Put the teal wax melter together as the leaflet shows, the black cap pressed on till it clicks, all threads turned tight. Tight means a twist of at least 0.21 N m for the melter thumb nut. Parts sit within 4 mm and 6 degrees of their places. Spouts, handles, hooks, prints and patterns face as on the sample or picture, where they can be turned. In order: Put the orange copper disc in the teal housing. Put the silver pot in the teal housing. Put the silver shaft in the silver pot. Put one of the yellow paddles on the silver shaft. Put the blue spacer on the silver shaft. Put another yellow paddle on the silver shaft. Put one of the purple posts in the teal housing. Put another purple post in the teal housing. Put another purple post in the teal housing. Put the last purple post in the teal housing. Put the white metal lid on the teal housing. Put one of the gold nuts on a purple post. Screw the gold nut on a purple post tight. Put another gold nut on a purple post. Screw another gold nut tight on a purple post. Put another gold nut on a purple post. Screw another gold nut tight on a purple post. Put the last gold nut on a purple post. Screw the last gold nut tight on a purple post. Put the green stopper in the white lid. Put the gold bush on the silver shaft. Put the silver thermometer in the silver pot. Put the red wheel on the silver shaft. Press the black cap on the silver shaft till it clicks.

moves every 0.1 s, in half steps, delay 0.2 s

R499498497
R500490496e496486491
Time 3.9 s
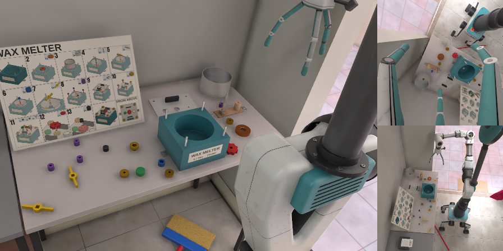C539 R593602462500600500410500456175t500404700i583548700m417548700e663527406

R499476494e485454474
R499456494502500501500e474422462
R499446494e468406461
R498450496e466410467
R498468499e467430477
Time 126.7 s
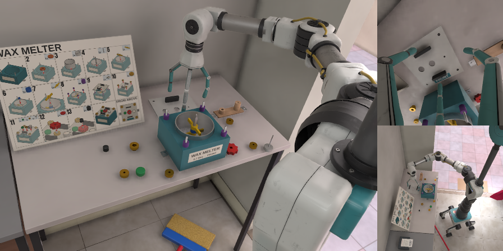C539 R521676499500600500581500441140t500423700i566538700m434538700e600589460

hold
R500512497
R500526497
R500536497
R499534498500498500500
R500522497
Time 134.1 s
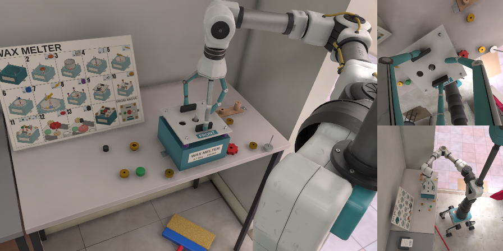C539 R533654450502600500585498448090t500435699i518510696m442536699e619581457

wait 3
R500498497t501512500m514486500
Rt500499500m500500501
R500496497i501501500m499500500
Rt500498500i502501500m498500500
Rt500498500i503502500m498500500
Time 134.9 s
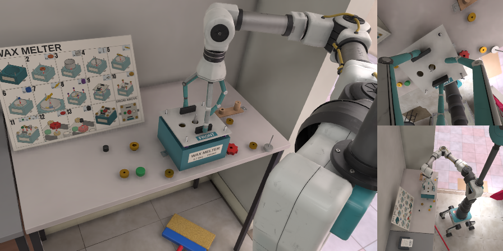C539 R533656450502600501585498448091t500435699i518510696m442538699e619581457

Rt500498500i503502500m498500500
Rt500493500i513507502m492502500
R500498497502500499500t500488500i523513503m488504500
Ri527516502
Rt500497500i524514501m497501500
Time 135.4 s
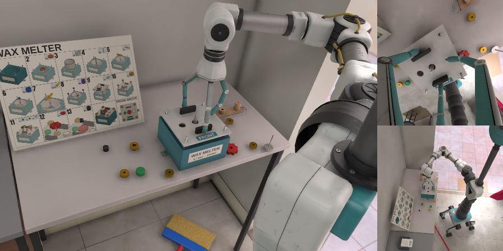C539 R533656450502600500585498448108t500427699i529516698m435540700e619581457

Rt500502500i519511500m501498500
Rt500504500i512507500m503498500
Rt500504500m503498500
Rt500504500m504498500
Rm504498500
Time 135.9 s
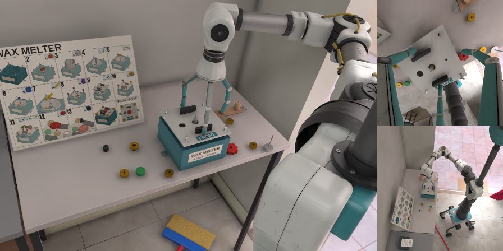C539 R533656450503600501585498448139t500424699i562536699m431540700e619581457

Rm504497500
Rm503498500
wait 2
R498482494500502500500
R496468491
R488456477500506500500
R480454462500510500500t500504500i497498500m502499500
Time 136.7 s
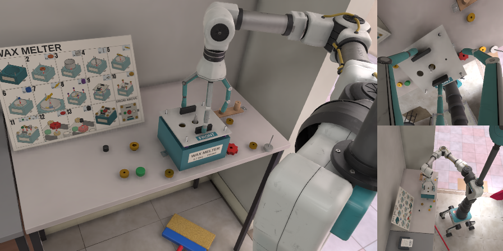C539 R532655450503600501585498447133t500427699i562536699m436537700e619581457

R470460448501512502500t500510500i492496500m507496500
R462470436501512502500t500513500i489494500m510494500
R458482429500514500500t500513500i489494500m510494500e451488511
R456490426498514501500t500513500i489494500m510494500
R455494424498514501500t500513500i489494500m511494500
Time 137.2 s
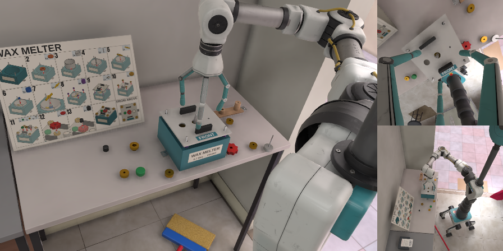C539 R527647442502600501581499442111t500439699i553531699m445532699e614579458

R455498424500514503500t500512500i489494500m511494500
R455500424501514502500t500512500i490494500m510494500
R455502424500514500500t500512500i490494500m510494500
R456508426500514500500t500512500i490494500m510494500
R458518429498514501500t500512500i490494500m510494500
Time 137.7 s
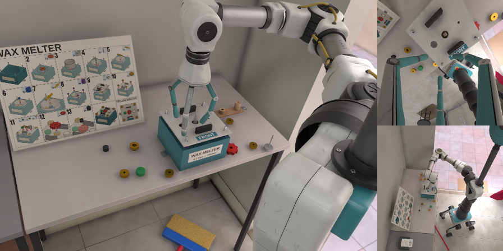C539 R518647427501600501575500433072t500460699i536521699m461523699e600577460

R465536441500514503500t500504500i491494500m510494500e450510499
R474554454500514503500t500504500i496497500m504498500
R483570470498514501500i497498500m505498500
R492578481498516501500i497499499m503498499
R497582490500516500500t500508498i489494497m512493497
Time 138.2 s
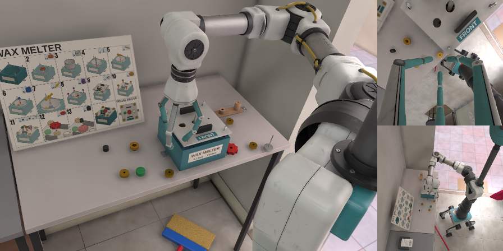C539 R510654415501600501567500426044t500472699i524513699m474515700e586579460

R499582496501514502500t500501500i499499500m501499500
R500576497501510502500t500498501i503502501
R500570497i506503502
R500558497501504502500
R500546497
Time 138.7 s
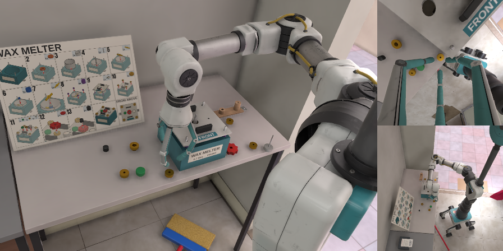C539 R509671413500600500560500420037t500475699i521512699m478513699e583587460

R500528497
Re506500501
hold
hold
hold
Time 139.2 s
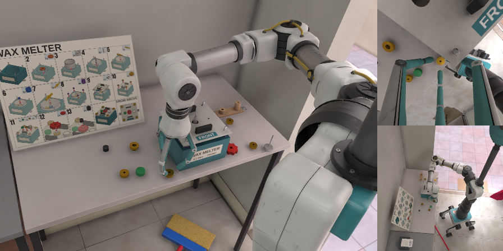C539 R509678413500600501559500419039t500474700i522513699m477513699e583591460

hold
R500512497
R502526496
R502534496
R502532496
R502522496
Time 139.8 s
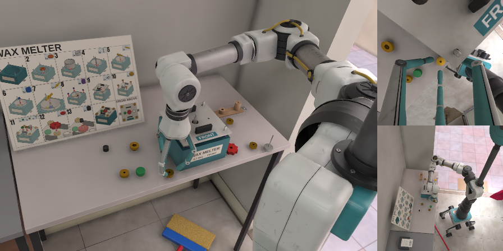C539 R509680413500600501559500419039t500474700i522513699m477513699e583591460

hold
hold
Rt500503500i497499500m502499500
Rt500505500i496498500m504498500
Rt500505500i496498500
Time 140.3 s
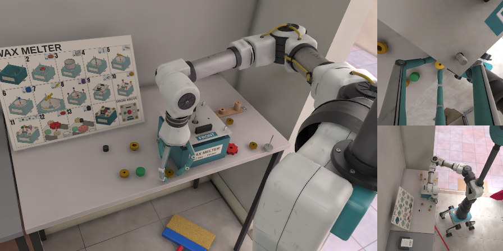C539 R510685413500600501559501419039t500474700i522513699m477513699e583593459

Rt500505500i496497500m504498500
Rt500505500i496497500m504498500
Rt500505500i496498500m504498500
Rt500501500i499500500m504498500
Rt500503499i496498499m503498499
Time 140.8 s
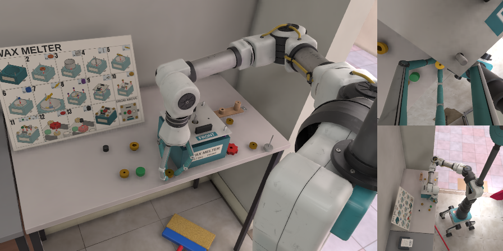C539 R510685413500600501559501419027t500481700i517510700m482510699e583593459

Rt500507497i491494496m508495497
Rt500511496i487491495m511493496
Rt500508497i490493496m509494496
Rt500507498
hold
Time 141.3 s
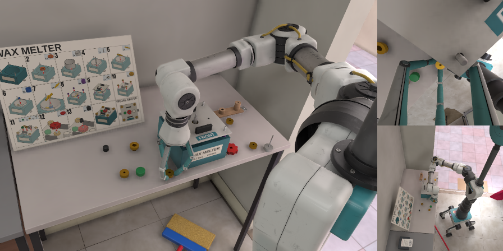C539 R510685413500600501559501419023t500483699i515509699m484509699e583593459

Rm509495497
hold
hold
R500472497
R500442497
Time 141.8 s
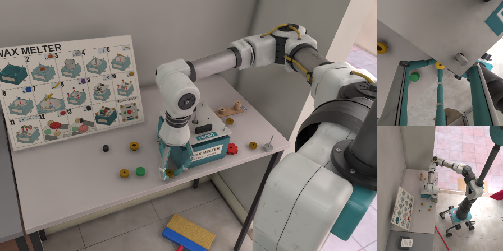C539 R510685413500600501559501419023t500483699i516509699m484509699e583593459

R499408498
R500388497
R502376499499498498500e516444505
R504376502499494498500t500509498i489493496m510494497e518442504
R510388507500482500500t500510497i487492495m512493496e527448503
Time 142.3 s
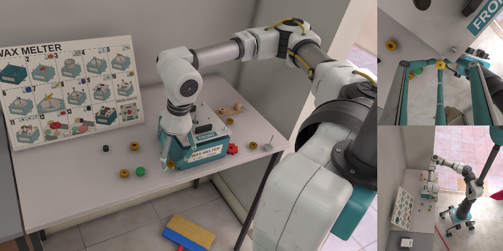C539 R510673413500600501559501419023t500483699i516509699m484509699e584588460

R518408514500470500500t500511497i486491495m513492496
R530436528500460500500
R541460540499458498500
R544488544499462498500
R541506540500468500500
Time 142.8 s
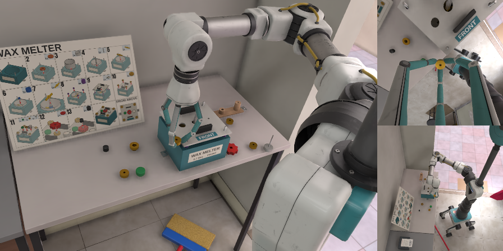C539 R512653415499600500568501426022t500483699i515509699m485509699e589579460

R528512524
R514506512502490499500
R504500502
hold
R499498496
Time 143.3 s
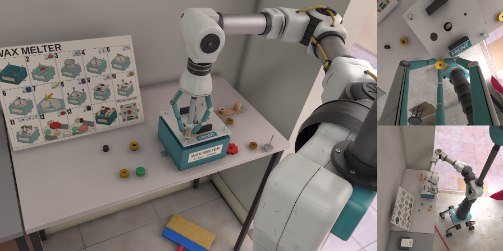C539 R520652423500600500583500444022t500483699i515509699m485509699e600579460

hold
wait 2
R499500496
hold
hold
Rm514493495
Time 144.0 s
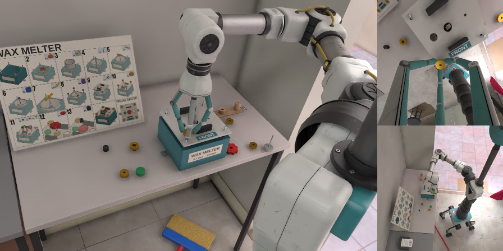C539 R520652423500600500583500444022t500483699i515509699m485509699e600579460

hold
hold
R499498498
R497500500
R497504500
R499508498
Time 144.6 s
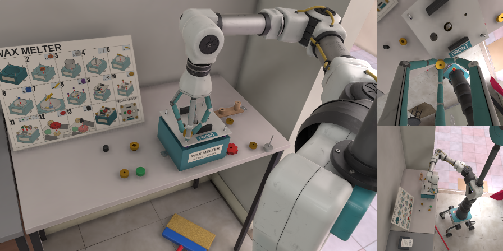C539 R519652423500600500583500444022t500484699i516509699m485510699e599580460

R500510497
R500512497
R500512497
R500512497
R500510497
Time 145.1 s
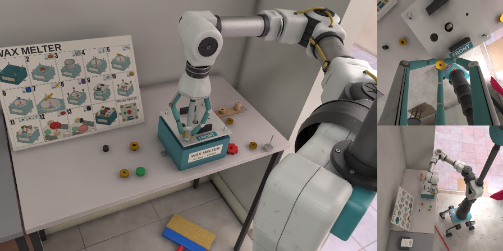C539 R519654423500600500583500444022t500484699i516509699m485510699e599580460

hold
Rt500510497m513491495
R500498497
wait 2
Rt500505499i493495498m507496498
Rt500500501i500500501m501500500
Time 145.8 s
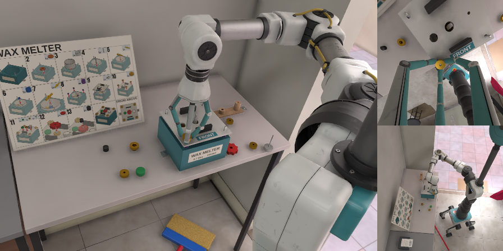C539 R519656423500600500583500444024t500482700i517510700m484510699e599581460

Rt500499500i501500500m499500500
Rt500499500i501501500m499501500
Rt500498499i502501499m498501500
Rt500497500m498501500
Rt500494500i504502500m495502500
Rm496502500
Ri503502500
Rt500499500
R502498496
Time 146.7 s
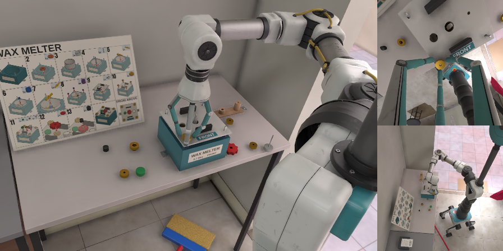C539 R519656423500600500583500444037t500475700i521512699m478513700e599581460

R506498495
R514500495
R523500494
R534500495
R546500502
R551500495
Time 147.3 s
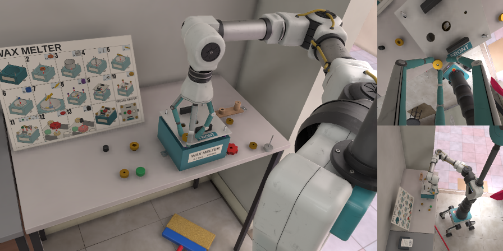C539 R522657423500600500583500444039t500474700i522513699m478513700e601582460

R549500479500500500500t500506499e547496490
R531498461
R503498449t500504499
R476498453t500502499
R455498461
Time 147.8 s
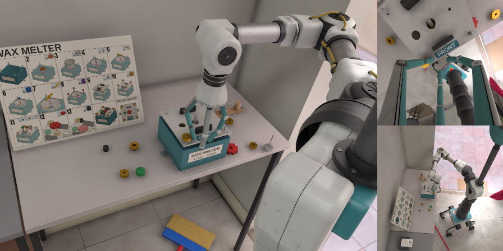C539 R530657420500600500583500444037t500476699i522513699m478513700e610581459

R447498484t500498500
R451498508t500496501
R471498531t500495502
R498498546t500495502
R524498547t500495501
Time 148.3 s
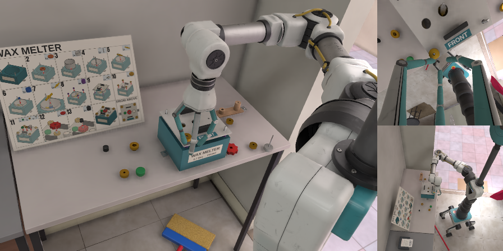C539 R522657416500600500583500444036t500478699i522513699m478513700e598581460

R547500538
R557500513t500504499
R554500486t500507499
R532498462t500507499
R504498448t500505499e482496503
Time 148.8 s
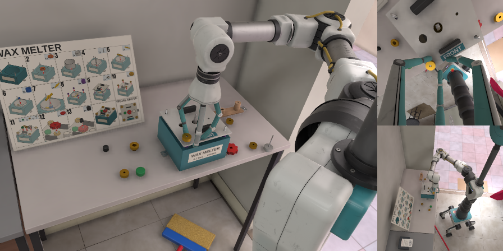C539 R526657424500600500583500444042t500469700i522513699m478513700e607582459

R476498450e453494507
R454498460
R448498483t500497501
R453498510t500495501
R471498531t500494501
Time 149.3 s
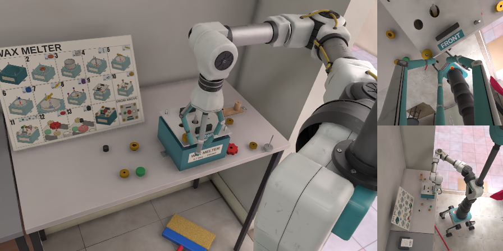C539 R526657415500600500583500444034t500480698i522513699m478513700e603581460

R497498547t500495501
R523498545t500496501
R549500536
R557500513t500503499
R552498487t500507499
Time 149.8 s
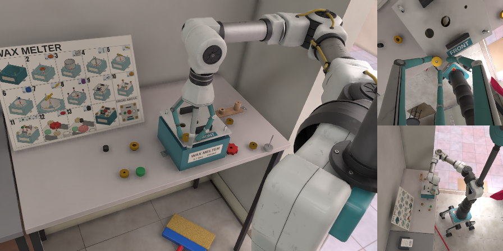C539 R522657422500600500583500445042t500469701i522513699m478513700e601581460

R532498462t500508498
R504498448t500506499
R476498450
R455498458e439494507
R447498481
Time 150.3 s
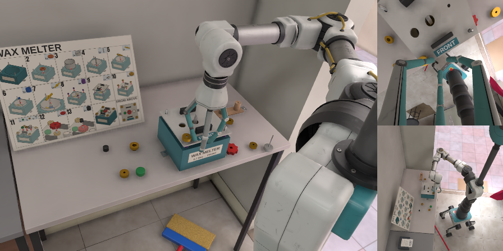C539 R530657420500600500583500444037t500477699i522513699m478513700e609582459

R453498510t500496501
R471498531t500495501
R498498546t500496501
R524498547t500496501
R549500536t500499500
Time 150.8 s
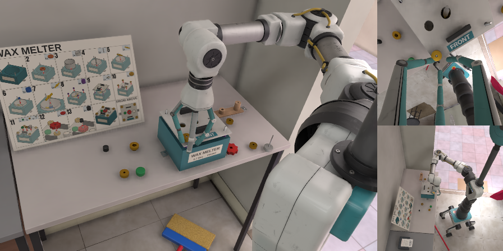C539 R521657418500600500583500445037t500477699i522513699m478513700e598581460

R557500513
R554498486t500506499
R532498462t500508499
R504498448t500506499
R476498450t500502499
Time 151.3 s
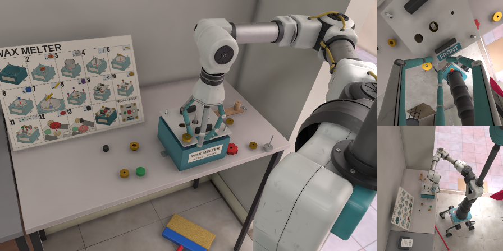C539 R529657422500600500583500444039t500473700i522513699m478513700e609582459

R455498461
R448498483e447496506
R453498510t500495501
R463498531t500494502
R476498549t500495502
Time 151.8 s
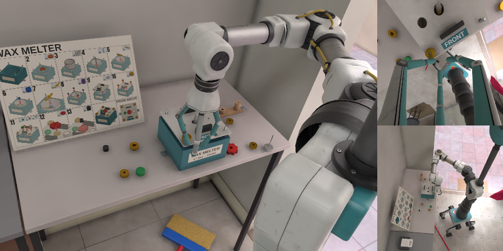C539 R524657415500600500583500444035t500479698i522513699m478513700e600582460

R488498548t500496501
R495500534t500498500
Rt500501500
Rt500502500
hold
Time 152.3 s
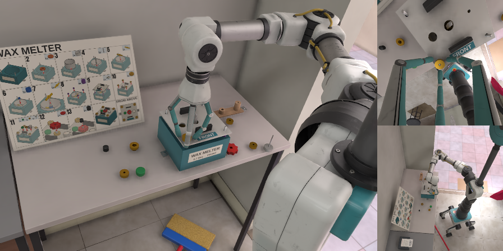C539 R520657423500600500583500444039t500473700i522513699m478513700e600581460

hold
R514496492
R529494492
R545494494
R552496500
R551498488t500504499
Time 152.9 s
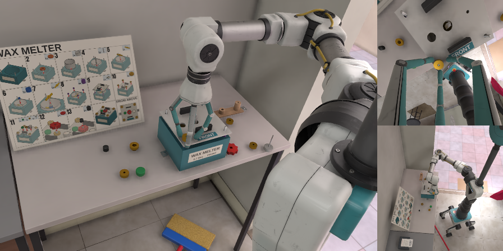C539 R521657423500600500583500444038t500474700i522513699m478513700e601581460

R540498474t500507498
R517498456t500508498
R490498448t500506498
R465498451t500504499e449496507
R449498467
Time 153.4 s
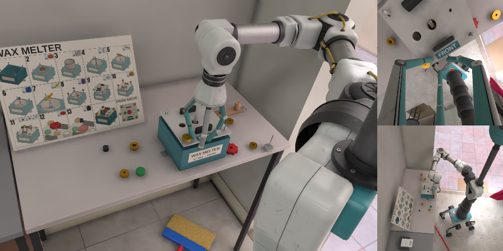C539 R530657422500600500583501444039t500473700i522513699m478513700e609582459

R449498495t500497501
R460498519t500493502
R484498536t500494502
R510498545t500493502
R535500541t500494501
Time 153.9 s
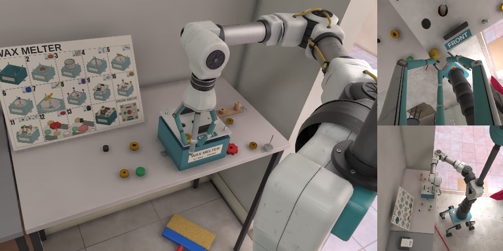C539 R523657416500600500583500444034t500480698i522513699m478513700e598581460

R553500529
R553500501t500505499
R542498477t500508499
R516498457t500508498
R491498447t500506499
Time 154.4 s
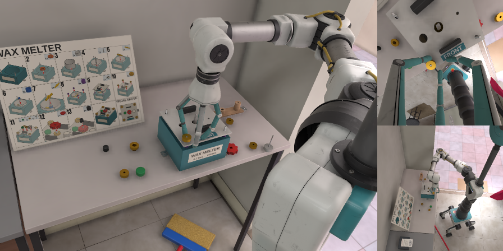C539 R526657423500600500583500444043t500467701i522513699m478513700e608582459

R466498450t500505499
R449496463e440496506
R447496491t500496501e459494505
R458498518t500492502
R484500536t500493501
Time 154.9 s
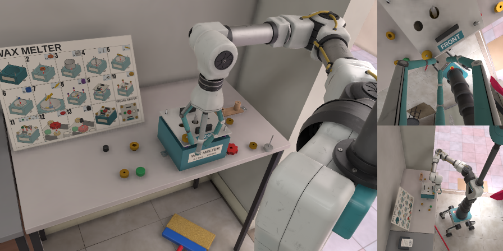C539 R526657416500600500583500444033t500482698i522513699m478513700e601582460

R512500543
R535498539t500497500
R553500526
R553498501t500505499
R542498477t500508499
